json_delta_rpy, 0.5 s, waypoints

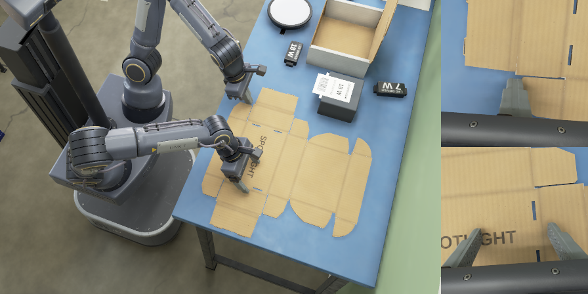R 545 -68 18, 43 0 -90, 1 -100 0, 90. L 454 179 15, 33 1 -94, 1 -100 -1, 0. Base. Camera 675 -560 1197, -19 41 -89, 93 36 -3

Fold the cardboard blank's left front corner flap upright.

{"right": {"position": {"x": -0.7, "y": 1.2, "z": -6.6}, "rotation": {"roll": 0.1, "pitch": 0.6, "yaw": -0.1}}, "left": {"position": {"x": 0.3, "y": -9.9, "z": 30.6}, "rotation": {"roll": -0.7, "pitch": -0.1, "yaw": -0.3}}, "base": {"forward": 0.0, "left": -0.2, "turn_left": 0.0}}
